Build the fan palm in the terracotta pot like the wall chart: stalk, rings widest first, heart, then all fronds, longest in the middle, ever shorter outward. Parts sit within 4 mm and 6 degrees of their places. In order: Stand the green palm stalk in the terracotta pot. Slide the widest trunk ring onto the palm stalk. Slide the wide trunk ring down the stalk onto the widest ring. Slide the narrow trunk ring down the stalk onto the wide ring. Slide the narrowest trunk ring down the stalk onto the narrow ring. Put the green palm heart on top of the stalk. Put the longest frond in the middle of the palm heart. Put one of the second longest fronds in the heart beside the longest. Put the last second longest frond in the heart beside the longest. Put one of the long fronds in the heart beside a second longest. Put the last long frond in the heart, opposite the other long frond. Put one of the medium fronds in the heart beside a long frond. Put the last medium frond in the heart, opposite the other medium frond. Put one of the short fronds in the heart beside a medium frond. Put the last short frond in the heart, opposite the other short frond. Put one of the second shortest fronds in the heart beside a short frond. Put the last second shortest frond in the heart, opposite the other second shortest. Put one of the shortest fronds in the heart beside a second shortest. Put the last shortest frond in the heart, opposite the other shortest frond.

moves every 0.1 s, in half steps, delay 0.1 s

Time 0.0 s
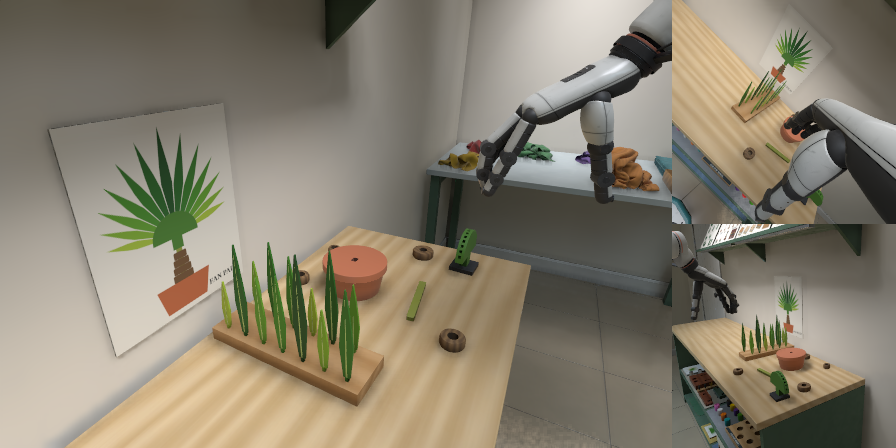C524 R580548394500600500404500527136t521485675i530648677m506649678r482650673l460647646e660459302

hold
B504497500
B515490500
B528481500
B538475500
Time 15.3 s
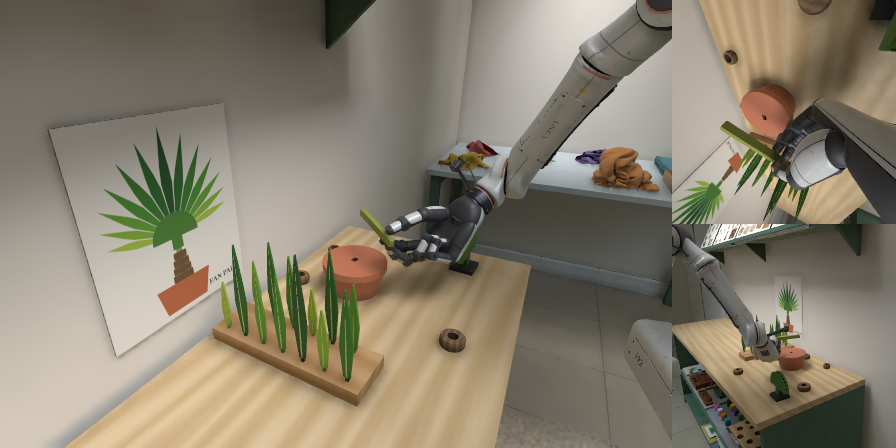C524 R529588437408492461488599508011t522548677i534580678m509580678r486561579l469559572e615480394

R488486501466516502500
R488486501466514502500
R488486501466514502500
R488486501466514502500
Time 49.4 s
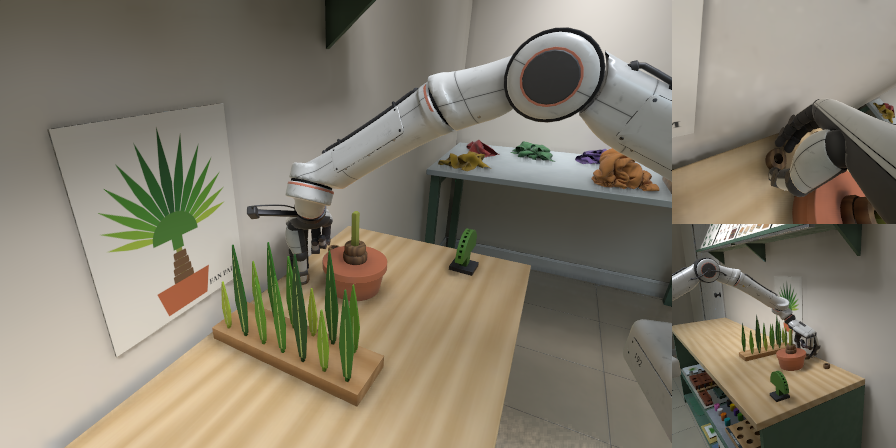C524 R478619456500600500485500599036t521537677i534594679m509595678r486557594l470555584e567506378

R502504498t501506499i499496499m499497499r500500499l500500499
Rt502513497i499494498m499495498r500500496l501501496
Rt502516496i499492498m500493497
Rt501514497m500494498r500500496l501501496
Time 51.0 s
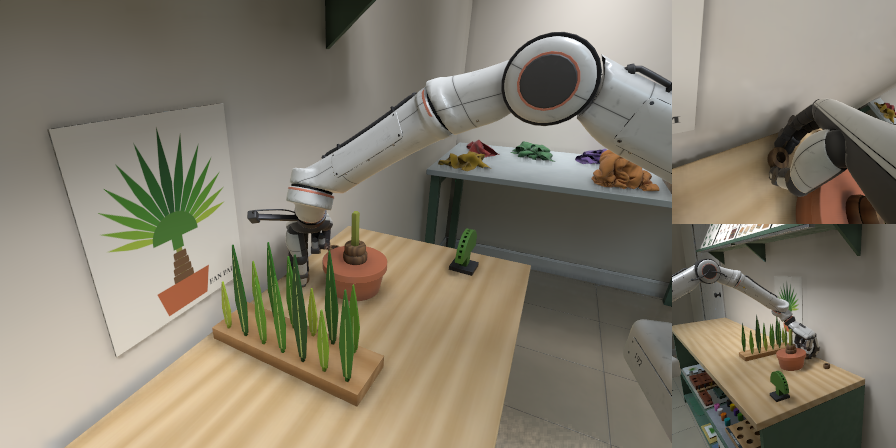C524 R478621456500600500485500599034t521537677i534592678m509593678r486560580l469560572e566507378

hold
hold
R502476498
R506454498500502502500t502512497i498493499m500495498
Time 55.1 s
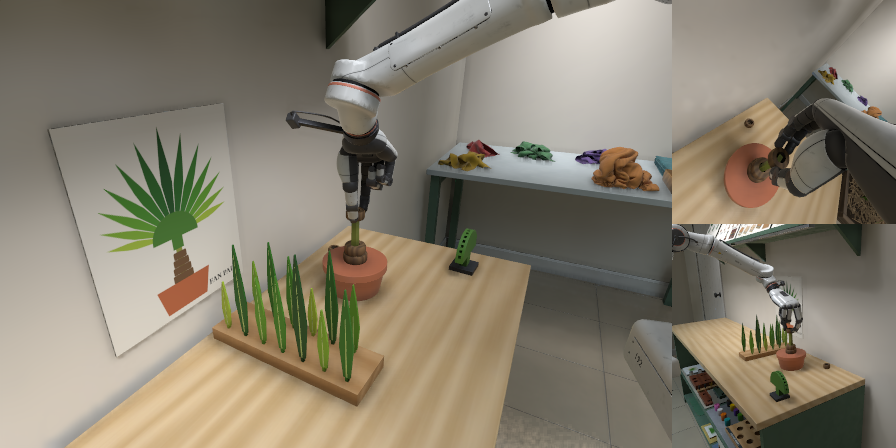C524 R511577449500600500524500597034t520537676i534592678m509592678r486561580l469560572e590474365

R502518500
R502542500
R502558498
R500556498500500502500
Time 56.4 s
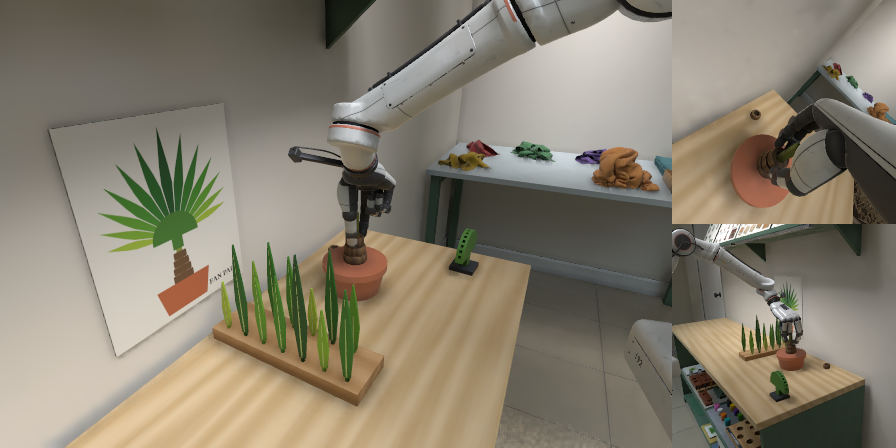C524 R510592449499600500524500597034t521537677i534593679m509593678r486561580l469560572e585479368

Rm500501500
Rt500498500i500502500m500502500
Rt500498500i500503500m500503500
Rt500495500i500507500m500506500r500499502l500499502
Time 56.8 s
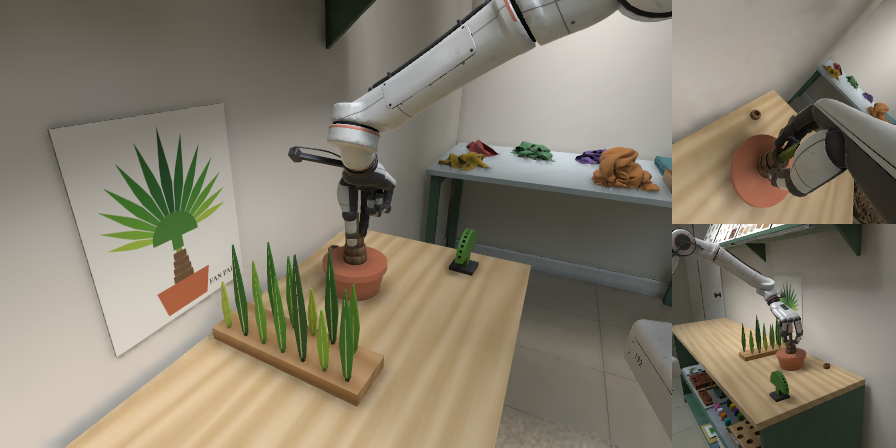C524 R510592449499600500524500597038t521535677i534594679m509594678r486561580l469560572e585479368

Ri500507499m500506499r500500505
Rt501499499i500504499r500497508l501497507
Rr500499504l501498504
R502494500t500499500i500501500m500502501r500496506l501498507
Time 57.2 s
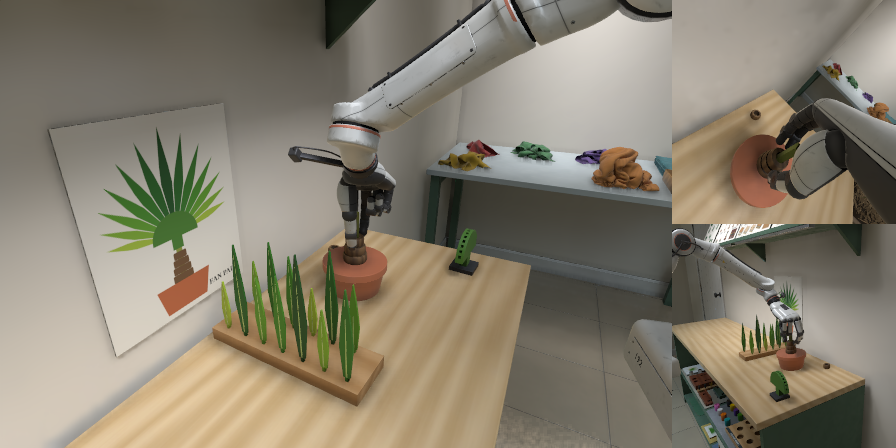C524 R510592449499600500524500597049t521531677i534601678m509601677r486560585l469558575e585479368

R502472500r500498507l501499506
R502446498t500499500m500501500l501499506
R502424498r500500503
R502422500
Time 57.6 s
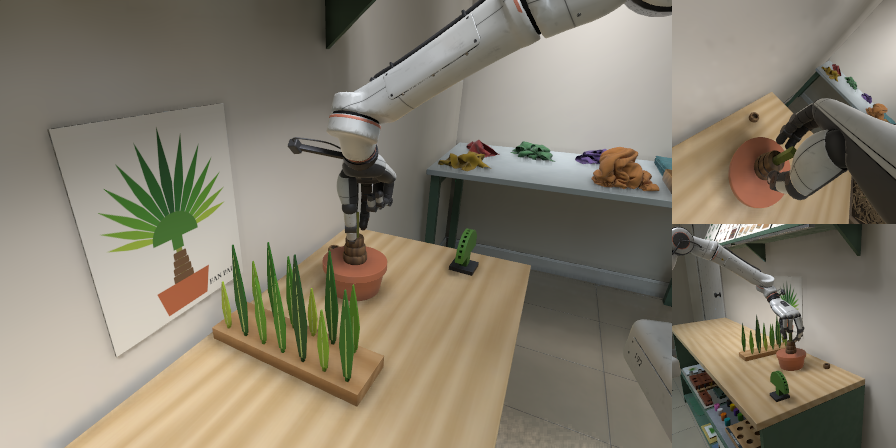C524 R510586449499600500524500597051t521530677i534602678m509602678r486557593l470555584e587477367

R498438502
R490468507498498500500i500499500
R471508520498494500500t500504500i500498500m500498500r500501499l500500499
R458542537498490500500t500501500i500499500m500499500r500501500l501500500
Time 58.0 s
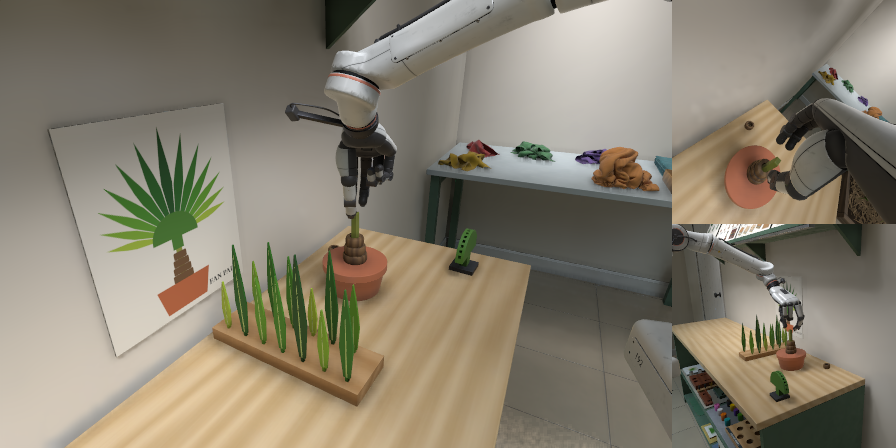C524 R509573449499600500524500597050t521531676i534602678m509602678r486557593l470555585e590474365

R457564557498488500500r500500501l501500500
R468570572498488500500i500501500r500500501l500500501
R481572581500488502500
R489572583502488502500
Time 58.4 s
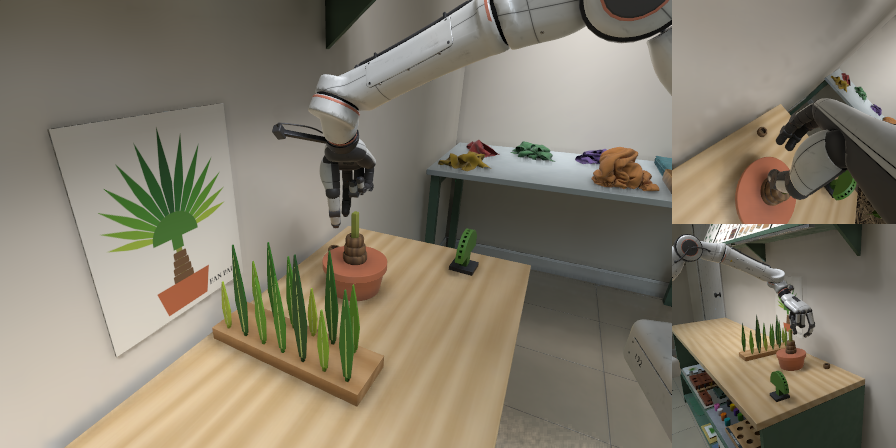C524 R500586461501600497515503599048t521532676i534601678m509601678r486557594l470555585e581486375

R497574582502488502500
R501576580504488504500
R503574576504488504500
R504568568506488504500
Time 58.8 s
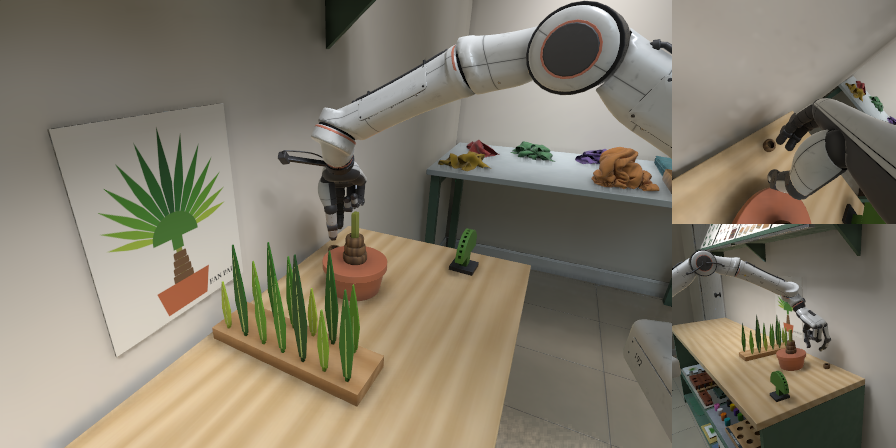C524 R498602478501600497506503600048t521532676i534602678m509601678r486557594l470555585e576500386

R503552554506492504500
R502534534504494502500
R503514518
hold
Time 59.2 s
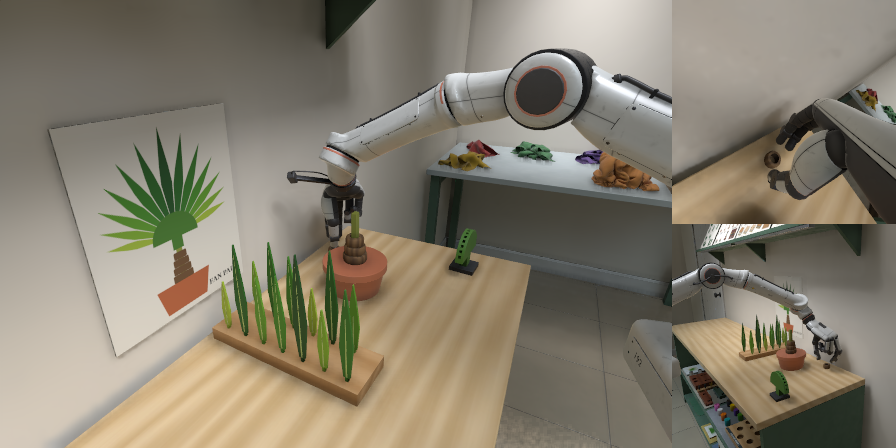C524 R498614490501600498499502600048t521532676i534602678m509601678r486557594l470555585e574512393

hold
hold
R500512498502500502500t500502500i500497500m500498500
R498526498502502502500t500508500i500491500m500492500
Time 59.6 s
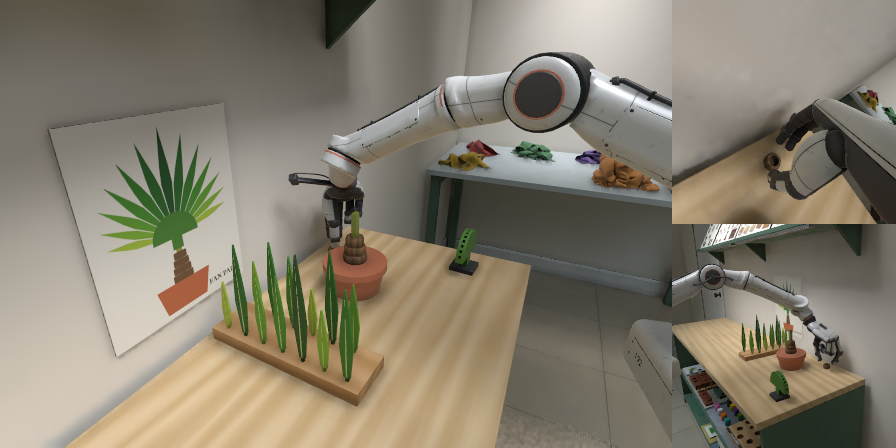C524 R498615491500600499499501600048t521532676i534602678m509601678r486557594l470555585e575512394

R500532496t500511500i500488500m500489500
R500522498t500506500i500497500m500494500
R502512498t500503499i499498499r500500499l501500499
Rt501508498i499496499m500497499r500500496l501501496
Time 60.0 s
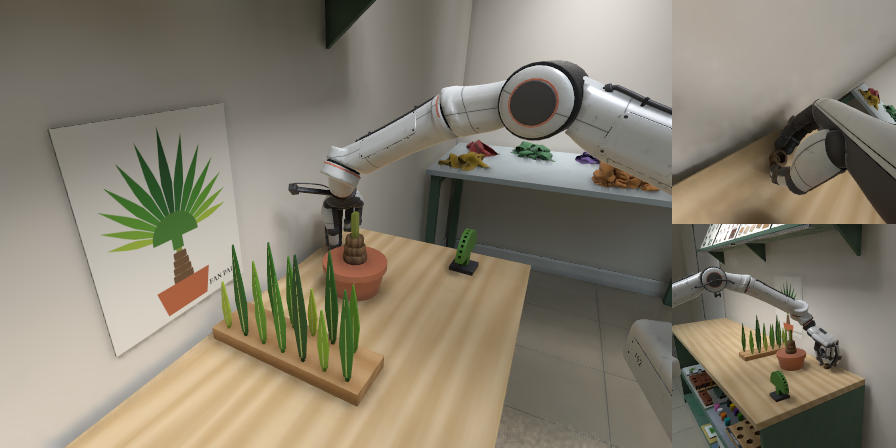C524 R498621491500600500500500600030t521541676i534592678m509592678r486557594l470555585e574515394

Rt501512497i499492498m500495498
Rt501510498m500495498r500500496l501501496
Rt501510498r500500496l501501496
Rm500495499r500500496
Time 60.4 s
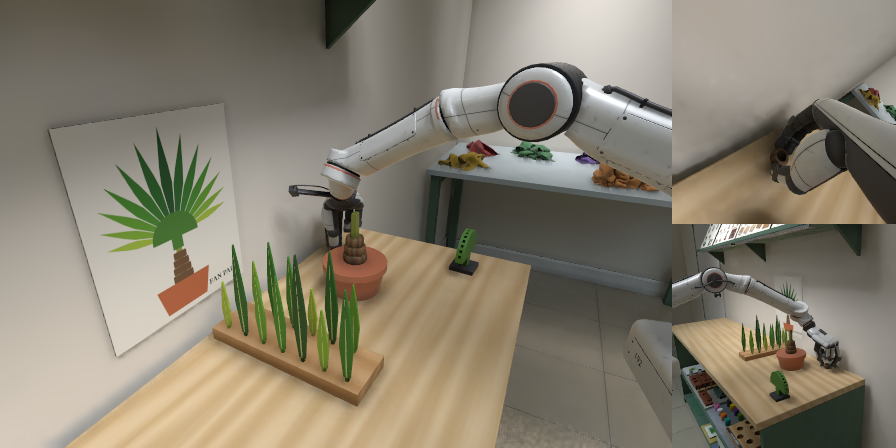C524 R498621491500600500500500600026t522543676i534591678m509591677r486557590l470556581e573515394

Rt501511498i499494499r500501496l500501497
Rt501511497r500501496l500501497
Rt501512497i499492499m500494498r500501496l500501497
Rt501513497r499501496l500501497
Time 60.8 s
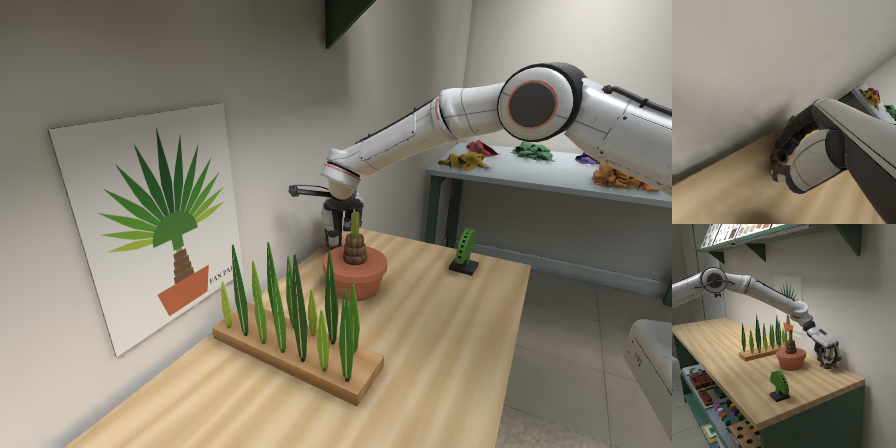C524 R498621491500600500500500600026t522543676i534591678m509591678r486558585l470558576e573515394

Ri499491498m499493498l500501497
Rr499502498
R502494498
R504476496
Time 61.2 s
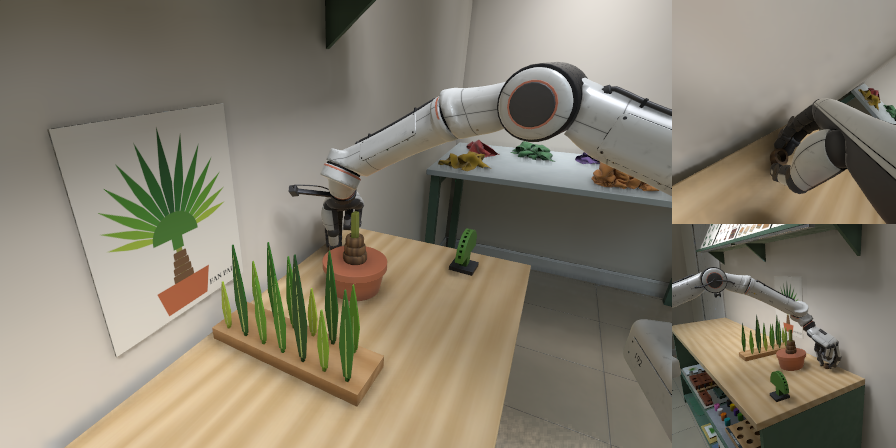C524 R498621491499600500500500600025t521543676i534590678m508590678r486559581l469559573e573515394

R505454490500504500500t501512497i499493498m500495498r500502499
R508428475500512500500
R511414459500518500500t501511497
R513404449500520498500i499494498m500496498
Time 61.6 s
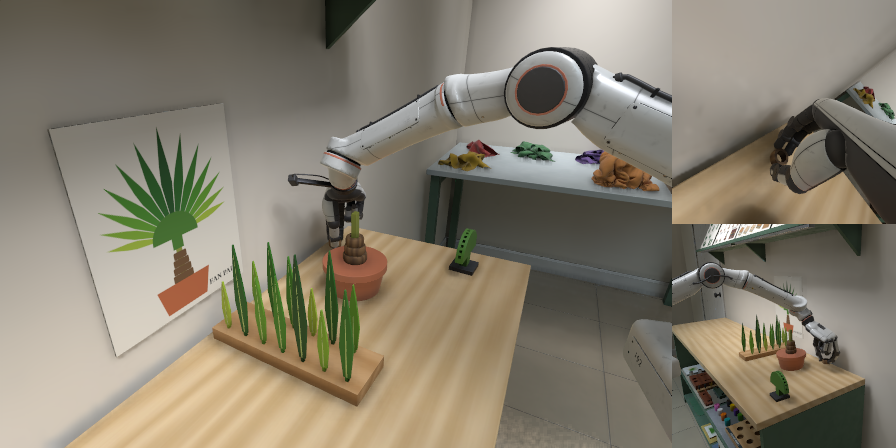C524 R499615490499600500502500600025t521543676i534590678m508590678r486561580l469559572e575509392

R515406445498520498500
R514406441498520498500
R516408439498522498500t501513497i499493498m500495498
R516412435498522498500t501514496m500494498
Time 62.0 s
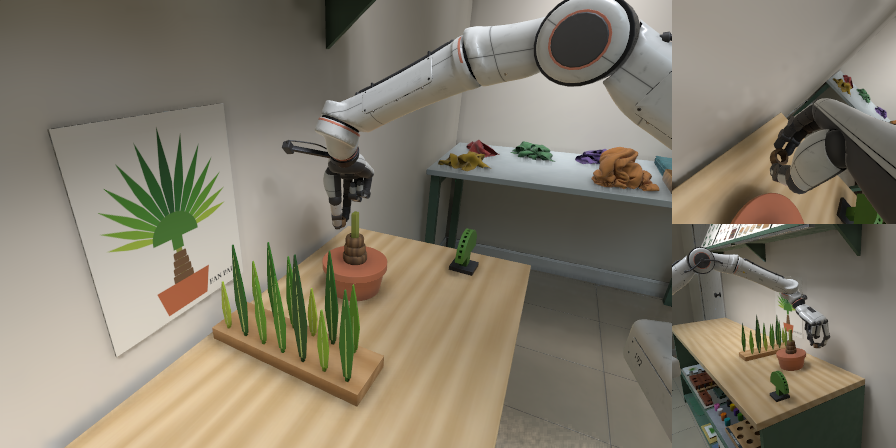C524 R502595479499600501517499599026t521543676i534590678m508590677r486561580l469559572e578494383

R518416433498522498500i498492498
R519422427500522498500
R521432421498524498500
R523454422498524496500
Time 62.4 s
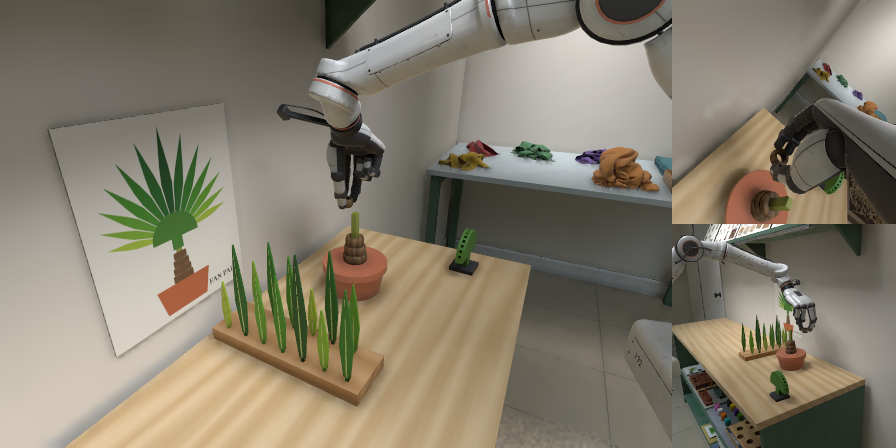C524 R505576466498600502533499594025t521543676i534590678m509590678r486561580l469559572e583483373

R520480431496520496500
R513506455496514496500
R509518479
R503516492
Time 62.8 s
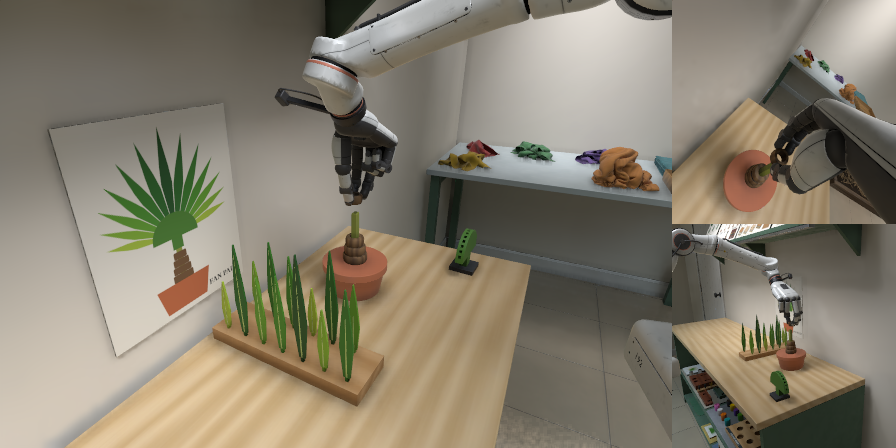C524 R510569450499600502549499587025t521543676i533590678m509590678r486561580l469559572e585478367

hold
R502498498
hold
R502500500
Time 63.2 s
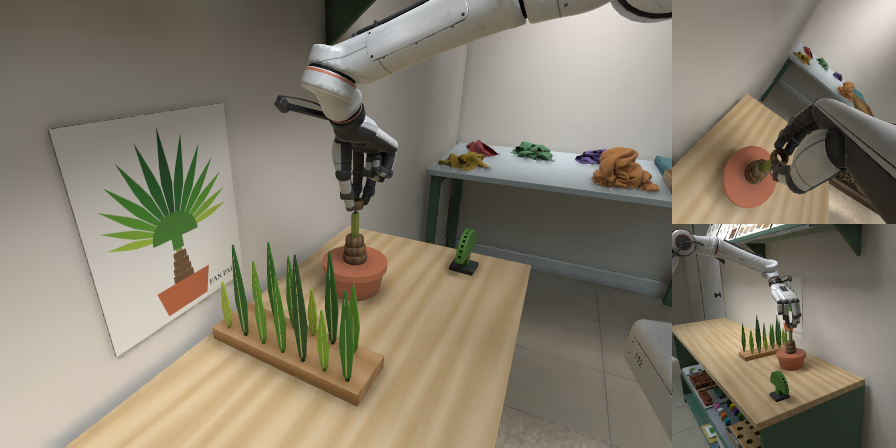C524 R510571449500600501549499587025t521543676i533590678m509590678r486561580l469559572e585479367

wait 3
R502500498
R502504496
R502506494
R500508496
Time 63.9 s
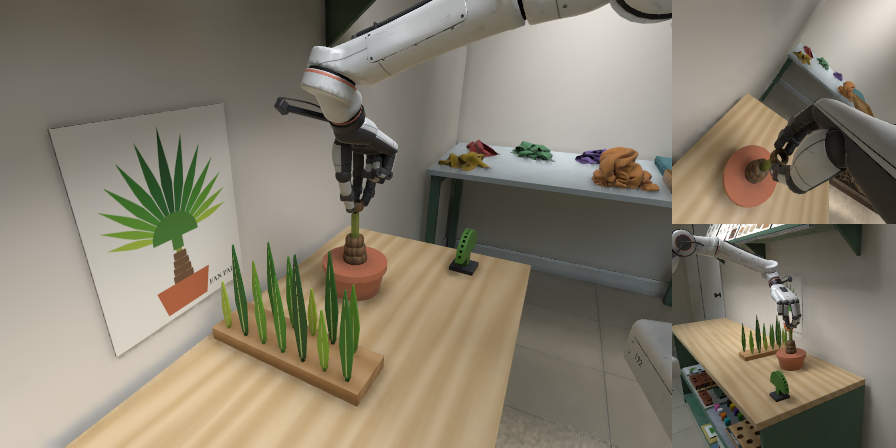C524 R510572448500600501549499587025t521543676i533590678m509590678r486561580l469559572e584479367

R500508498
R502508498
R504508498
R502508500
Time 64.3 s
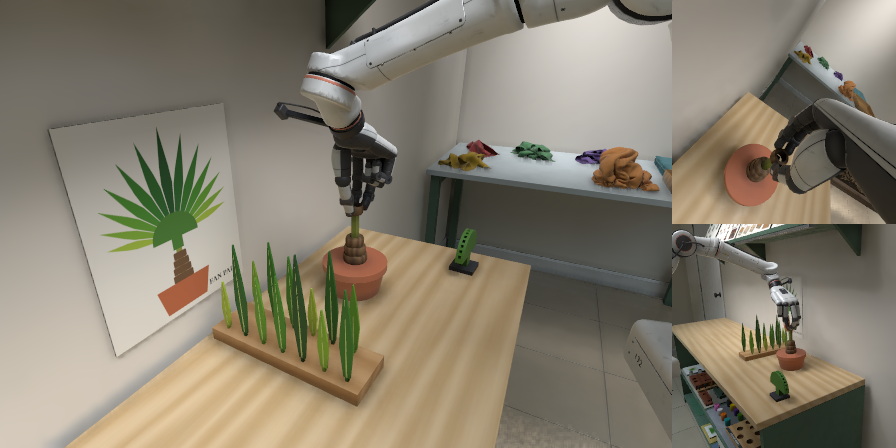C524 R510574448500600501549499587025t521543676i533590678m509590678r486561580l469559572e584479367

R502508500
R502508500
R504506500
R502502500
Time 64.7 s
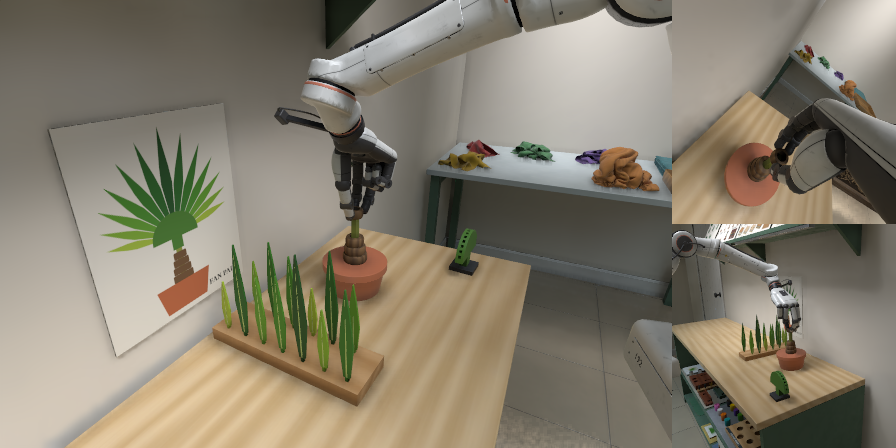C524 R510576448500600501549499587025t521543676i533590678m509590678r486561580l469559572e583480368

hold
hold
R502498498
R502506498
R502530500502502502500
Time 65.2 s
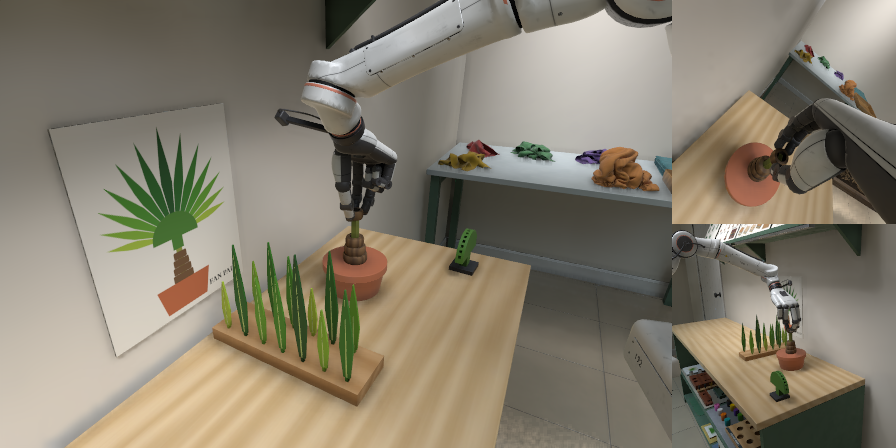C524 R510577448500600501549499587025t521543676i533590678m509590678r486561580l469559572e583480368

R502548500
R502546498
R504534498
R504516500
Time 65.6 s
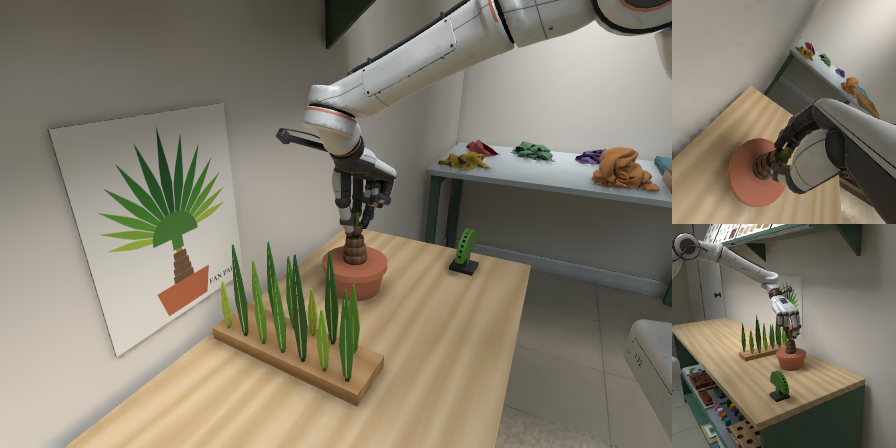C524 R510586448500600501550499587025t521543676i533590678m509590678r486561580l469559572e581482369

hold
hold
hold
Rt501508498i499494498m500497499
Rt500501500i500499500m500499500
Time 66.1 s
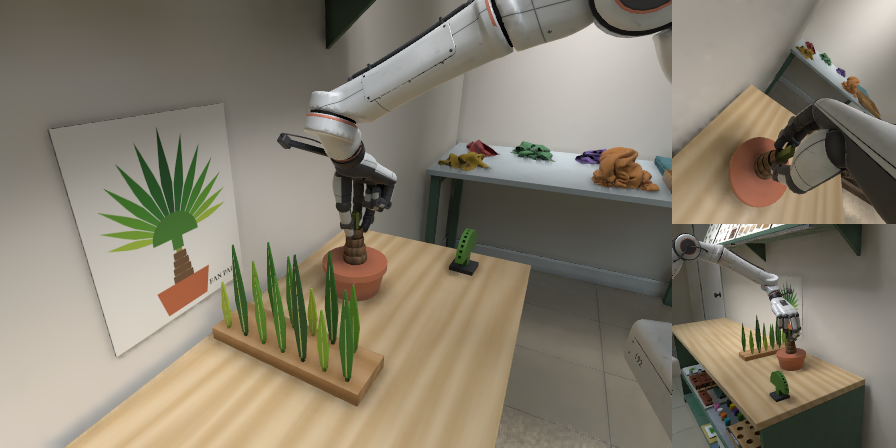C524 R510587448499600501550499587025t521543676i533590678m509590678r486561580l469559572e581483369

Rt500499500i500501500m500501500
Rt500499500i500502500m500502500
Rt500499500i500502500m500502500
Rt500498500i500503500m500503500
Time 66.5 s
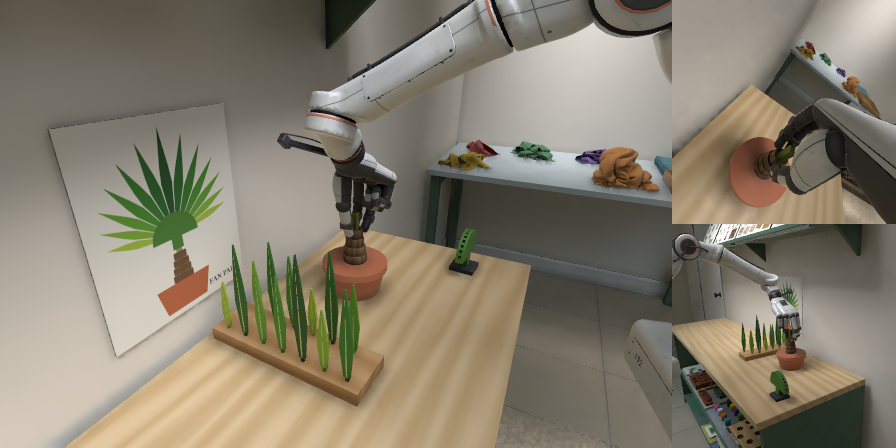C524 R510587448499600501550499587030t521541676i534592678m509592678r486561580l469559572e581483369

Rt500495500i500506500m500505500r500498503l500498503
Ri500505500r500496505l500499505
Rr500497509l501496506
Rr500499507l501498507
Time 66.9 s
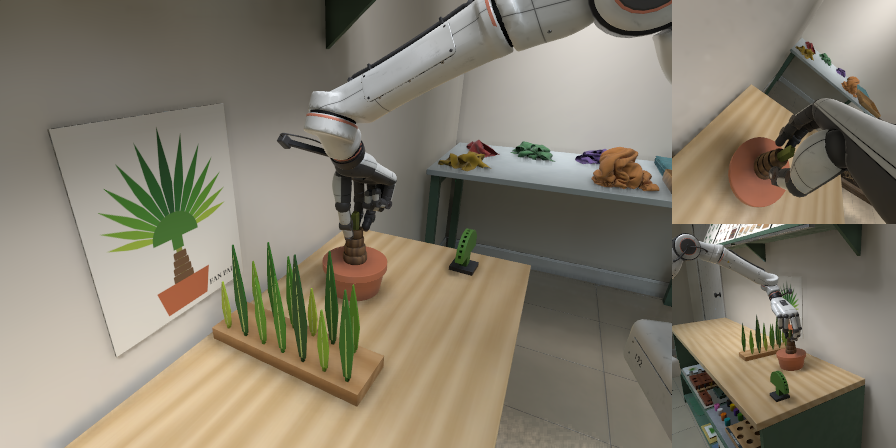C524 R510587448499600501550499587039t521537676i534598678m509597678r486558584l469558576e581483369

R502488498t500497500i500501500m500502500r500500506l501499506
R502466498
R502442500r500500503l501500503
R502426500r500500503
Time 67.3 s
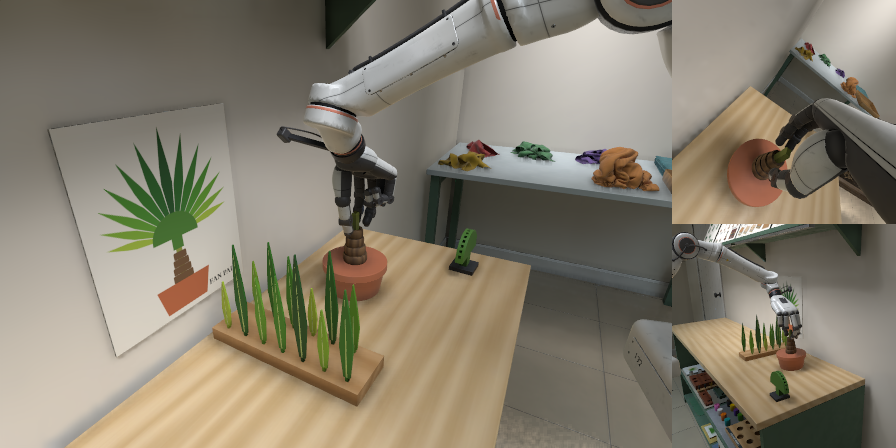C524 R510584448499600501550499587043t521534676i534599678m509599678r486558591l470556583e582482368

R506432502498496500500t500504500i500496500m500496500
R514460507492486500500t501504500i500497500m500498500r500500501
R523486515486476501500t500501500
R533496520482470503500t501500500i500498500m500499500
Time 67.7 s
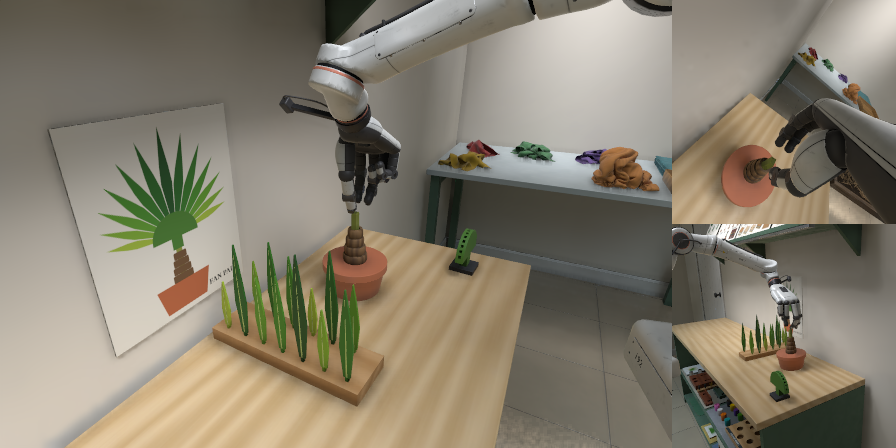C524 R512571449499600498543503590038t521537676i534596678m509596678r486558594l470555585e587477367

R539496522482468505500t500505499i500495499m500496499r500500498l500500498
R546498523484466505500t500502500i500499500m500498500r500499500l500501500
R548502523486466505500t500504499i500498499m500498499r500500499l500500499
R550504523488466505500t500499501i500502500m500501500r500500501l500500501
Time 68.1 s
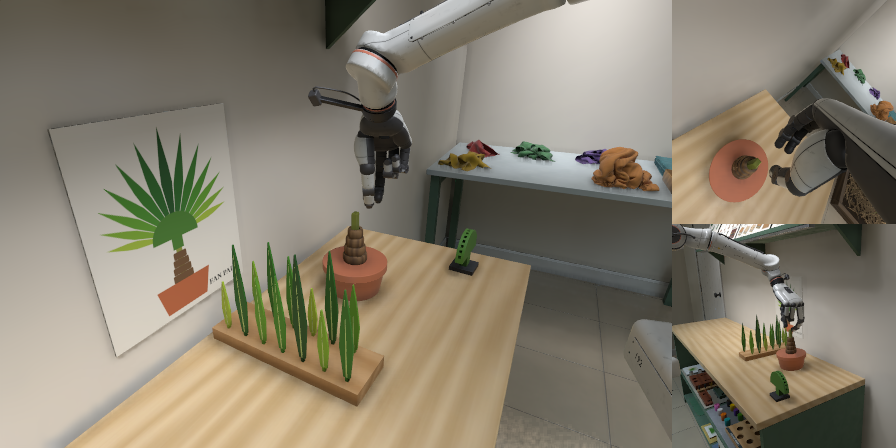C524 R520571453499599484519516597033t521539676i534593678m509594678r486557593l470556584e595473369

R550504523490468507500
R549506521492470506500
R549508519492470506500
R549508517495472508500
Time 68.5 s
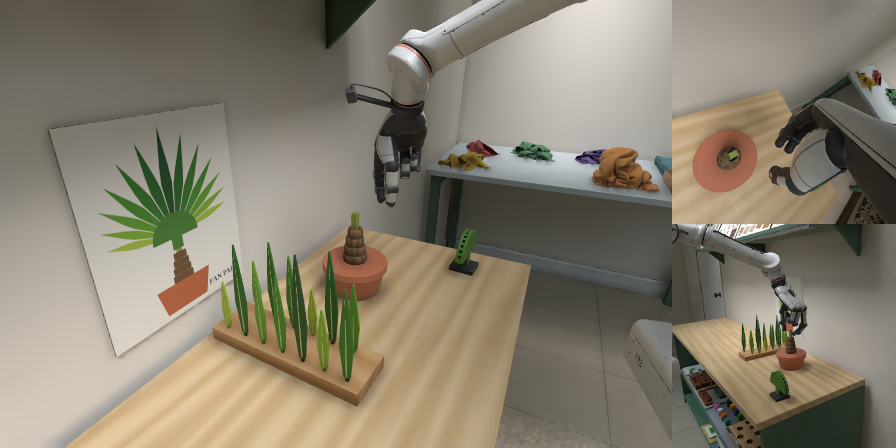C524 R530573458501597477494523597034t521539677i534594678m509595677r486557593l470556584e603470370

R549510515499474508500
R547510513500476506500
R545512513500478506500
R543510511500478506500
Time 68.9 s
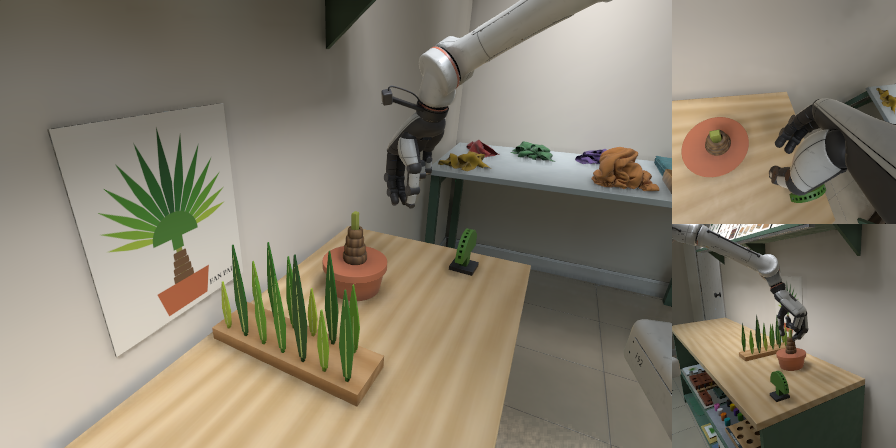C524 R539575461501597475476525594035t521539677i534594678m509595677r486557593l470556584e610468371

R545510509500478506500
R543512509502480506500
R541514507502480506500
R541514507504482504500
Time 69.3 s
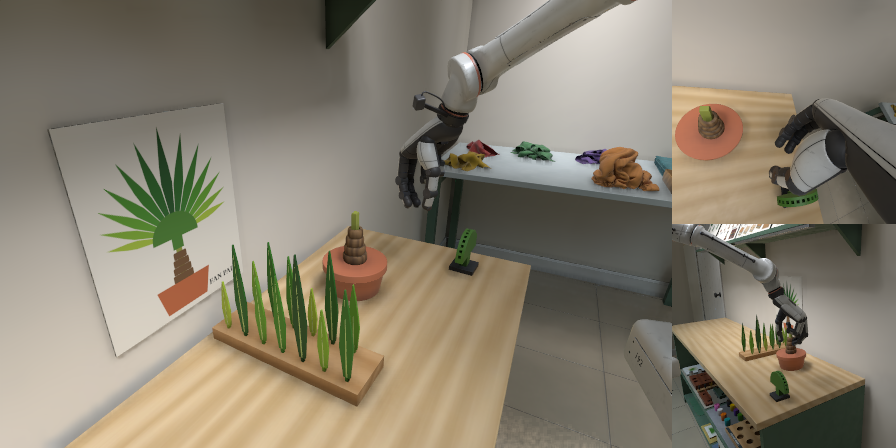C524 R549579465501597476457522588035t521539677i534594678m509595677r486557593l470556584e614467372

R540512505504482504500
R538512506504482504500
R538514506506484504500
R538514504506484504500
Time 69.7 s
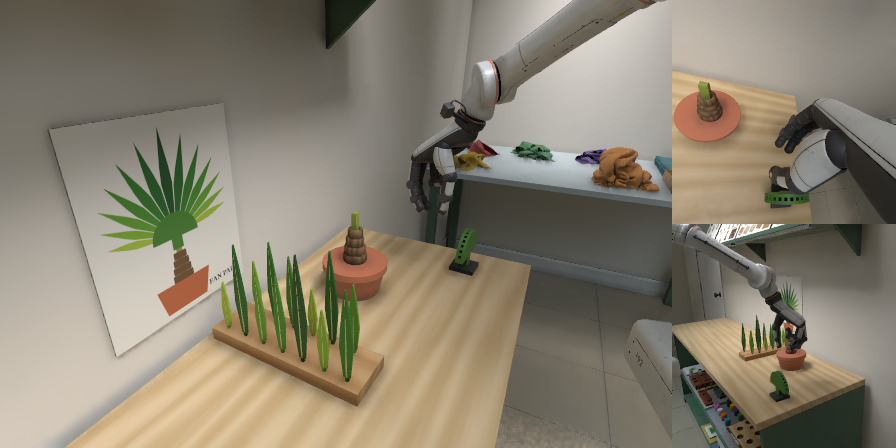C524 R557582467502598479444518581035t521539677i534594678m509595677r486557593l470556584e618466373

R536514504506484504500
R534514504506486504500
R536514502506486504500
R536514502508486503500
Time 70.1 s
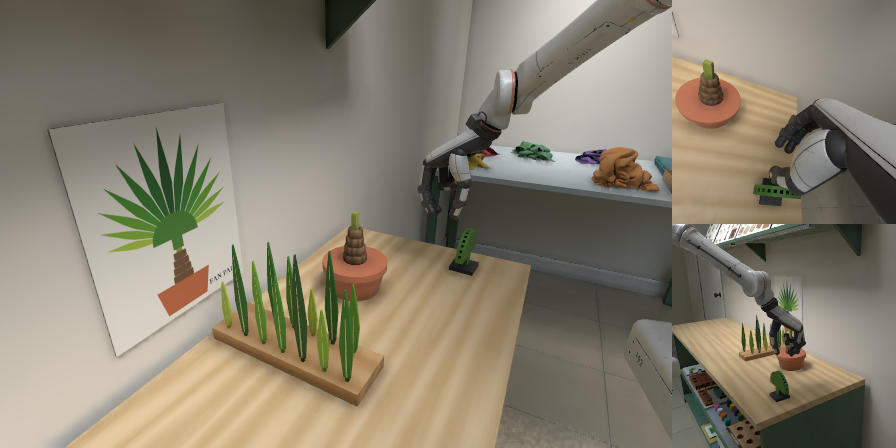C524 R565586468501599484435513575035t521539677i534594678m509595677r486557594l470556584e621466374

R536514502508486503500
R534516502508486501500
R534516502508486501500
R532516500508488501500
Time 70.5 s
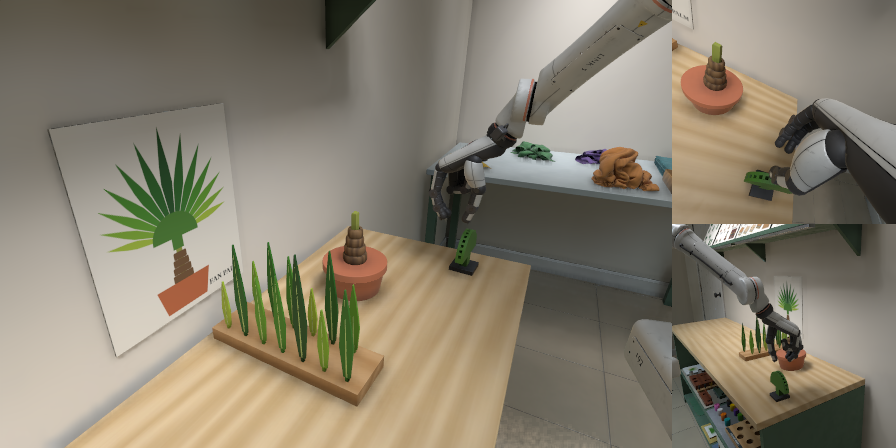C524 R573589470501600491427507568035t521539677i534594678m509595677r486557594l470556584e624466375

R532514500508488501500
R530514500508488501500
R526512500508492501500
R520510499506494502500
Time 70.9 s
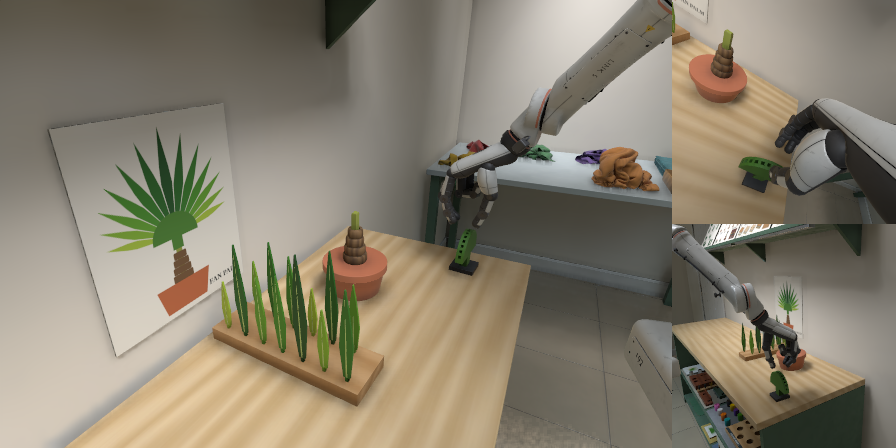C524 R579593470500600497421501561035t521539677i534594678m509595677r486557594l470556584e626466376

R512504499504496500500
R506502498
R502500498500500500500
R500498498
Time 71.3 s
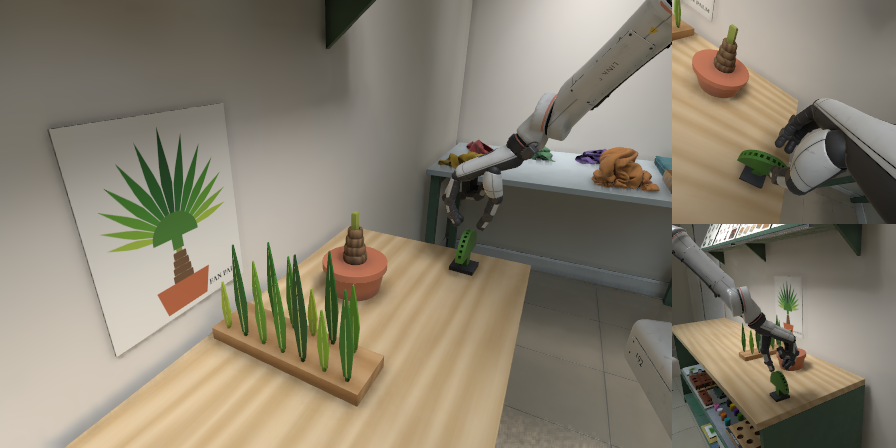C524 R581594471499600500419500559035t521539677i534594678m509595677r486557594l470556584e627466376

hold
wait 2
R500498496
hold
hold
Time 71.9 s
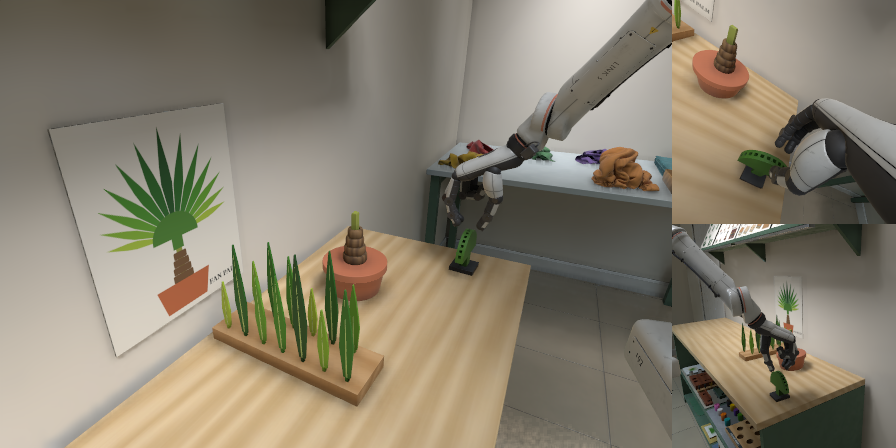C524 R581594471499600500419500559035t521539677i534594678m509595677r486557594l470556584e627466376

R500500498
hold
R500500498t500502500i500499500m500499501
R498520498t500506500i500496501m500496501
R498548498i500496500
R498556498t500505500i500495500m500494500
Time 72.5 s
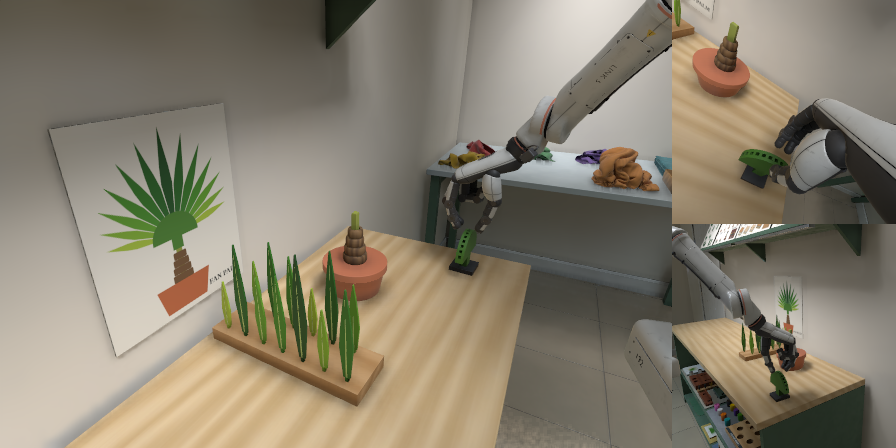C524 R581595471499600500419500559031t522541677i534593678m509593678r486557594l470556584e627467377

R500546498t500505500i500493500m500494500
R500524498t500505500i500495500m500494500
Rt500505500i500494500m500494500
Rt499500500i500494500m500499500
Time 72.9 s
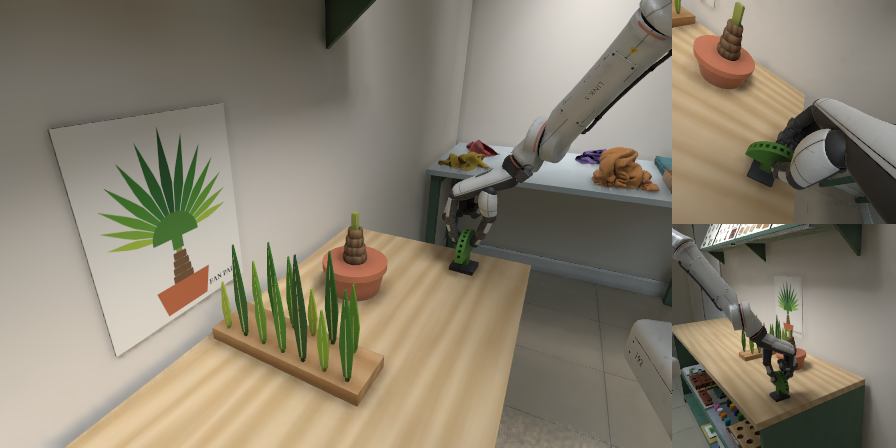C524 R581605470499600499419500559017t522547677i534585678m509586679r486557594l470556584e626470383

Rt500500499i500497499m500500499
Rt500509498i499498499m500496498r500500499l501500499
Rt502518495i499496498m500492497r500500496l501501496
Rt502522493i498492497m500490496
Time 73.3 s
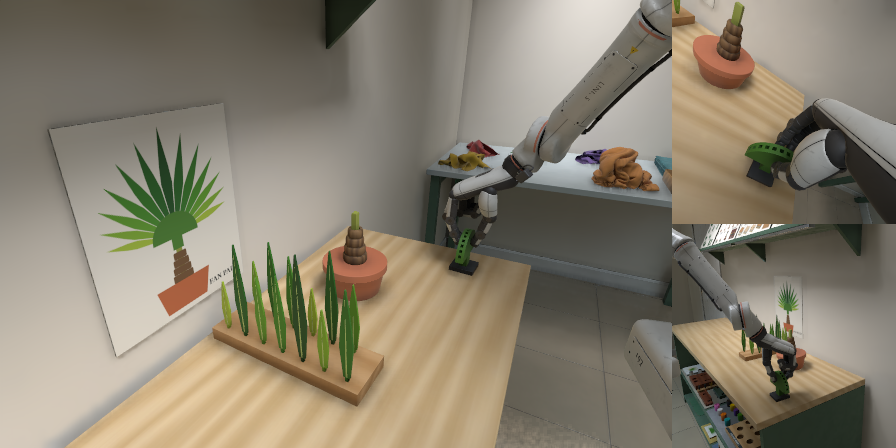C524 R581605471499600500419500559015t521547677i534583678m509585678r486557593l470556584e626470383

Rm499490496r500500496l501501496
Ri498490497m499489496r500500496l501501497
Rr500500496l501501497
Rr500501496l500501497
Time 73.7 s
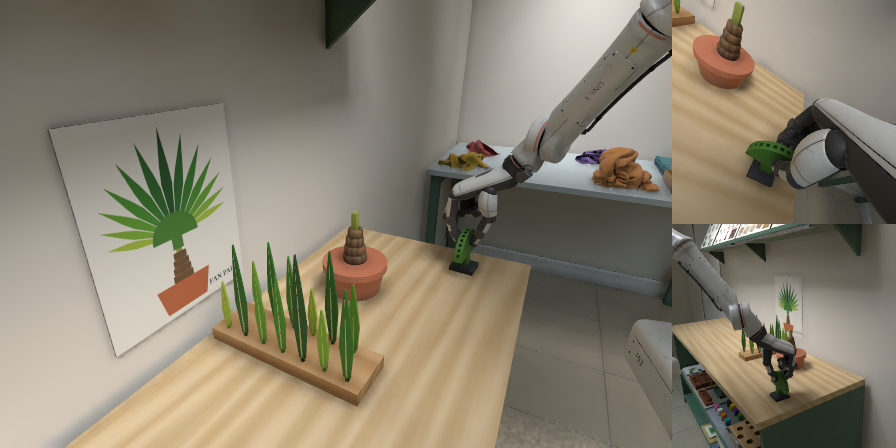C524 R581605471499600500419500559013t522549676i533584678m509584678r486557587l470557579e626470383

Rr500501496l500500497
Rr499501496l500500497
R500482498r499501496l500501497
R500462498
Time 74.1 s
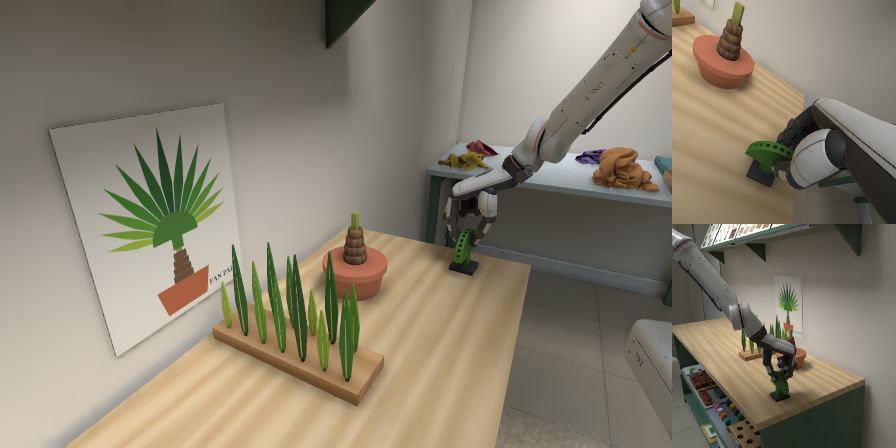C524 R581605471499600500419500559013t522549676i533583678m509584678r486558582l470558575e626470383

R486448495
R463442490498498500500r500502499l500501499
R439438484496496498500
R425436481496496498500
